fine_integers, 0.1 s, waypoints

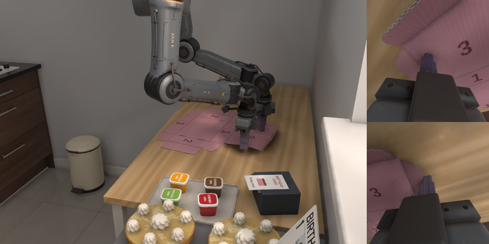R 287 -80 37, -3 -5 -100, -46 -89 5, 0. L 397 132 14, 0 1 -100, -95 -31 -1, 0. Base. Camera 71 -1260 648, -1 92 -39, 100 0 -2
28671,-7960,3659,30017,-7256,-203,0,39714,13238,1376,-25334,18463,-2,0,0,0,0

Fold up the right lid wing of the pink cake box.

29961,-6420,5288,30271,-7209,-134,0,39532,13120,785,-25361,18572,60,0,92,25,5
